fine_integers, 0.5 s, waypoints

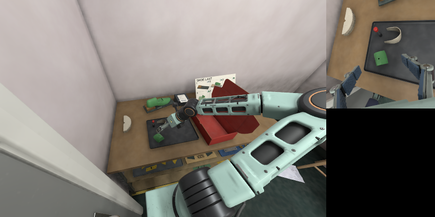R 426 3 941, 33 35 -88, 40 -89 -20, 116. Base. Head -13 43. Camera 1 117 1526, 71 -16 -68, -22 -98 0
42569,332,94103,-27450,-5152,-5796,11567,0,0,0,-2203,7505

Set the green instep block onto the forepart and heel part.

42258,699,92452,-27377,-5229,-5628,11568,1,-3,0,-2201,7504
